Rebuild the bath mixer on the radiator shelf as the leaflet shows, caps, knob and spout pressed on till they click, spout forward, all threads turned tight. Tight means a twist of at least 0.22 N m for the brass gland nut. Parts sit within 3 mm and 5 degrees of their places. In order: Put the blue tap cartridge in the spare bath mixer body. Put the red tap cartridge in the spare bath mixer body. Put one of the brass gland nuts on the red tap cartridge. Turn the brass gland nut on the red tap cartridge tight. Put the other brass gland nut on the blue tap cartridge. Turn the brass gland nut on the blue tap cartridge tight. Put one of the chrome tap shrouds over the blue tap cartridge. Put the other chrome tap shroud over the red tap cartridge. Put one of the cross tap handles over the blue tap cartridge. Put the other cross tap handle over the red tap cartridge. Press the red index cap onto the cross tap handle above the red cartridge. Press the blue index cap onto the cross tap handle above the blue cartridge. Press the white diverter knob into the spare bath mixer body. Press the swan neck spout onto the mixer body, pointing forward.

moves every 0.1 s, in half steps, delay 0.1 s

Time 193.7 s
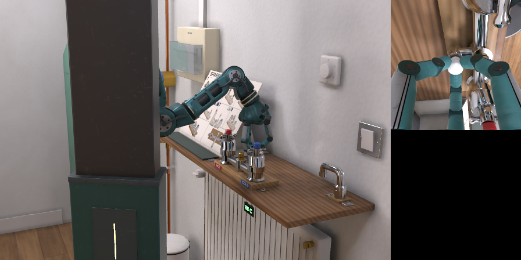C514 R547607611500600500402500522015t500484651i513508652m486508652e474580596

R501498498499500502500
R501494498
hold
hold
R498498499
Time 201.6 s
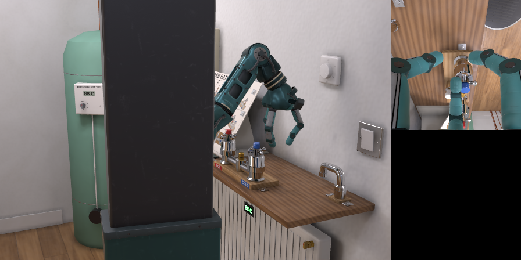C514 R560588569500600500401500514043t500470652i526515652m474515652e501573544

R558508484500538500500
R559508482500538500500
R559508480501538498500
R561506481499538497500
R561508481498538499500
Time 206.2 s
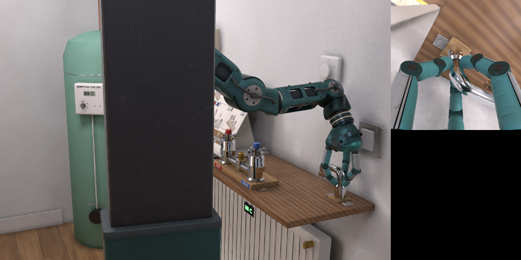C514 R601612557500600500451500587014t500486652i514508652m486508652e532550548

R490450509502496501500
R476456523502486501500
R461462538500472500500
R448470550500462500500
R446474556500460500500
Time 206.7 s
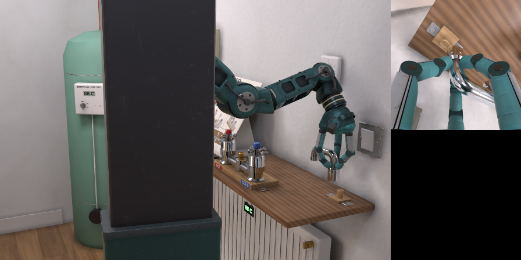C514 R596601563500600500439500579014t500486652i514508652m486508652e527555549

R446480554499460502500
R447482552499460502500
R447482552500460500500
R447482552502460501500
R448482550502460501500
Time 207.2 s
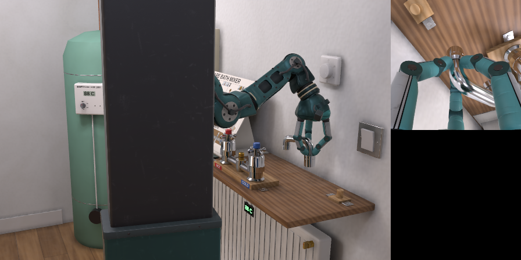C514 R582596577501600500415501553014t500486652i514508652m486508652e516562552

R448482550500460500500
R444484549499460502500
R445486547499458502500
R444486544502460501500
R442488544502460501500
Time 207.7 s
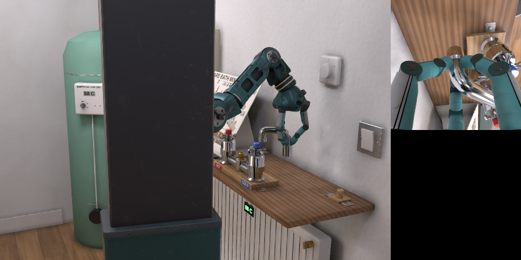C514 R568592590500600499402500519014t500486652i514508652m486508652e508566555

R441490541501460503500
R440492538499460502500
R437494535500460500500
R434496532500460500500
R433500529502460501500
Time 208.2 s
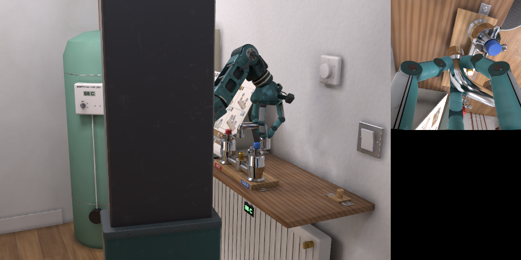C514 R552590600501600500401501483014t500486652i514508652m486508652e500569556

R433504527501460503500
R442512522499462502500
R454520518500468500500
R470520512502478501500
hold
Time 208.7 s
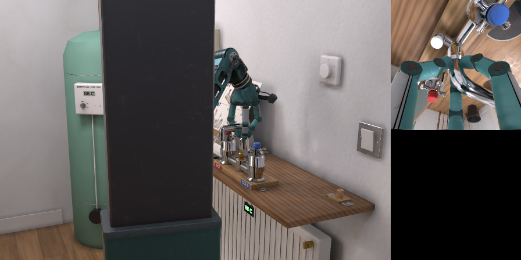C514 R538593606501600500412500453014t500486652i514508652m486508652e492573553

hold
hold
hold
R500500500499500502500
R502502501496500505500
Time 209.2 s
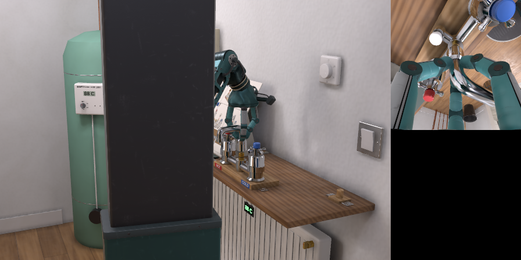C514 R537594606500600500413500451014t500486652i514508652m486508652e491573552

R503506503493498508500
R501508503
R502510501497500503500
R500510500499500502500
R500510500
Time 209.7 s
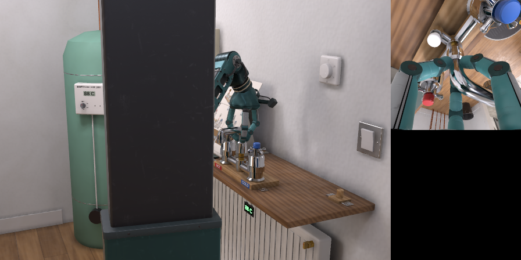C514 R538596607496600496413495450014t500486652i514508652m486508652e492572554

R498512499
R499512497
R498510499
R500510500
R500512500t500524486i470482476
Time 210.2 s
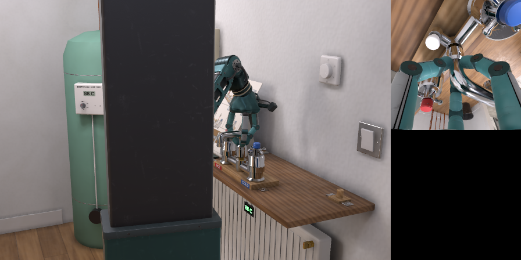C514 R537599607496600497413495450014t500486652i514508652m486508652e492573553

R501512498
R498510499
R500508500
R500506500
R500510500
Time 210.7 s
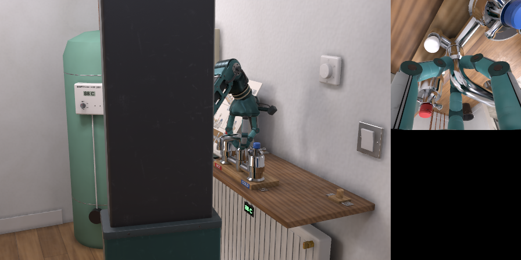C514 R537601606496600497413495450014t500486652i514508652m486508652e491574552

R500512500
R500514500
R500518500
R500520500
R500524500
R500524500
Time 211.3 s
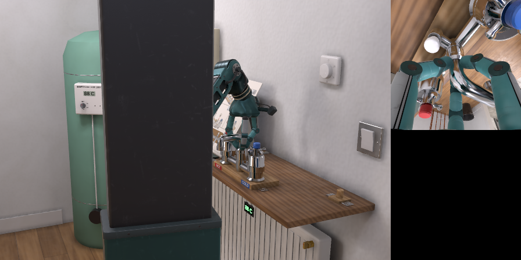C514 R537601607496600498413495450014t500486652i514508652m486508652e491574552

R503502503500500500500
R502502501
hold
R502502501500500500500
hold
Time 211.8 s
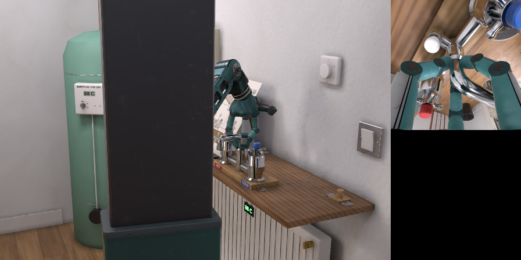C514 R537601607496600497413495450014t500486652i514508652m486508652e491574551

hold
R500498500
R500494500
hold
hold
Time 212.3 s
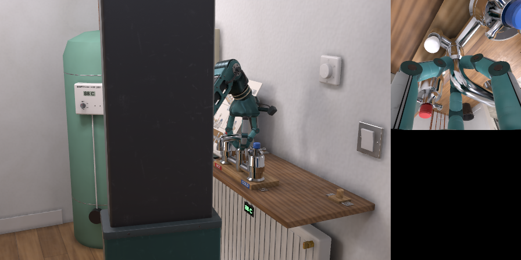C514 R537601607496600497413495450014t500486652i514508652m486508652e491574552

R500494500500500500500t500519490i476486484m524486484
Rt500507497i491495496m509495496
Rt500499500i501500500m499500500
R501494498t500499500
Rt500499499i501501499m499501499
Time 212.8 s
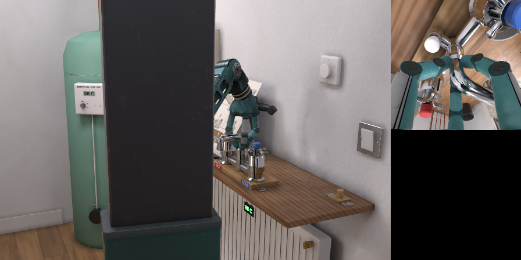C514 R537601607496600497413495450017t500484652i515509653m485509653e491574552

Rt500498499i501501499m499501499
R498500499t500494499i505503499m496502499
Rt500488500i509505500m490506499
Rt500488501i510506501m490506500
Rm494504501
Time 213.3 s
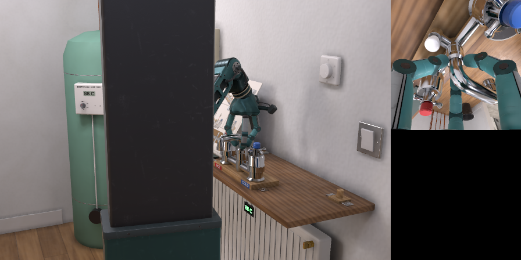C514 R537600606496600497413495450030t500477651i520511652m479512652e491574552

hold
hold
R500496500t500499500
R500478500502500494500
R500456500506500491500
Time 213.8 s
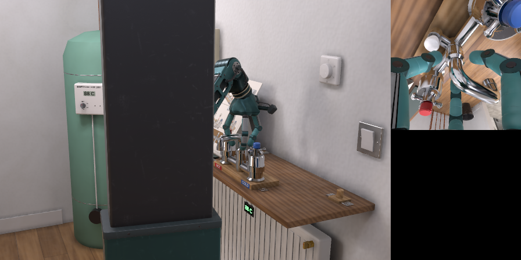C514 R537600606496600497413495450045t500469652i527515653m473516653e491574552

R499438497505500493500
R500430496
R502440479500504500500
R506458457500510500500
R509478428499518502500
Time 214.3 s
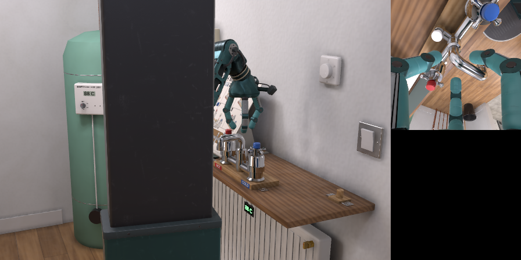C514 R538585604500600500412500452045t500469652i527515653m473516653e493572555

R512490406497522501500
R511498395497526501500
R511504395500528500500
R513506397500530500500
R513508397498532499500
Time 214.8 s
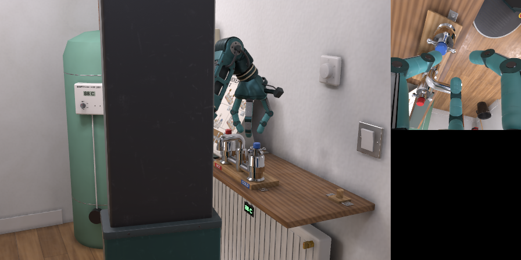C514 R540583579500600501404500472045t500469652i527515653m473516653e493575545

R512508399497534501500
R512506404497532501500
R509504422498526499500
R506504446498520499500
R502502473
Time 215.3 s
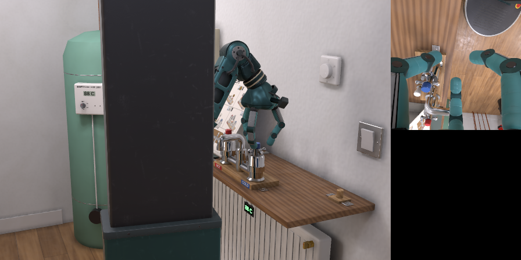C514 R543585556500600500400500498045t500469652i527515653m473516653e490578535

hold
hold
hold
hold
hold
hold
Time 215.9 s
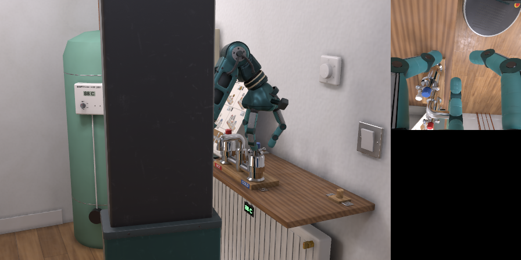C514 R543585554500600500400500501045t500469652i527515653m473516653e490579534

hold
hold
hold
hold
hold
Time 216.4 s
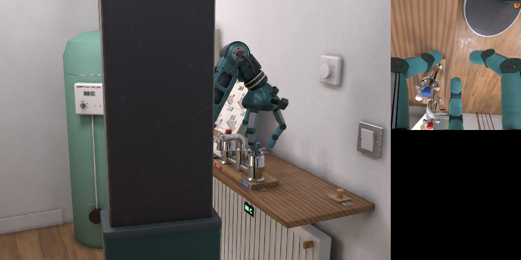C514 R543585554500600500400500501045t500469652i527515653m473516653e490579534

hold
hold
hold
hold
hold
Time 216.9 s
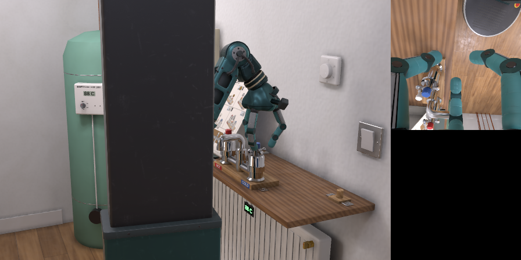C514 R543585554500600500400500501045t500469652i527515653m473516653e490579534

done
